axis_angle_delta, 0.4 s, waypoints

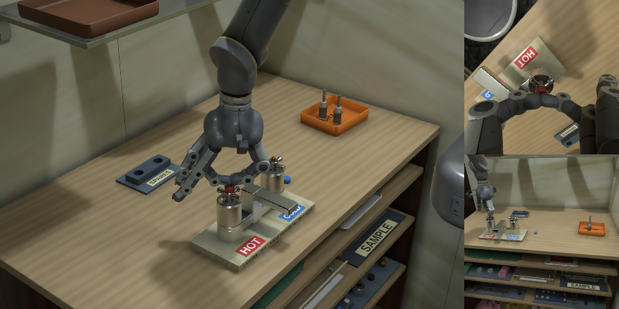R 584 58 147, 4 4 -100, 71 70 6, 0, tips 0 -10 155, 30 103 174, 0 5 158, -30 96 176. Camera -88 923 860, 53 -68 -51, -79 -61 0

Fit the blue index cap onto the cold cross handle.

position: 0.9 -6.2 2.2; gripper: 2.3; thumb: 0.0 -1.6 0.3; index: 0.0 2.1 -1.6; middle: 0.0 1.8 0.2; ring: 0.0 2.4 -1.5
